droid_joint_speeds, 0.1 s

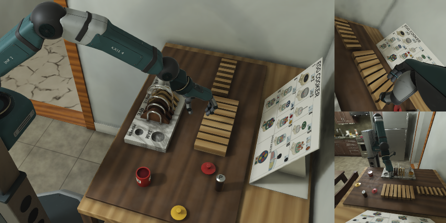R joints 69 45 81 17 -1, 316 -638 147, -1 0 -100, 37 -93 0, 42, tips 15 18 124, 21 75 125, 4 76 125. Torso joints 715. Base. Camera -528 -807 1066, 64 22 -73, 32 -95 0

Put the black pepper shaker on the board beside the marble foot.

[0.33, 0.20, -0.35, 0.15, 0.02, 0.56, 0.000, 0.000, 0.000, 0.000, 0.000, 0.000, 0.000, 0.000, 0.000, 0.000, 0.000, 0.000, 0.00]
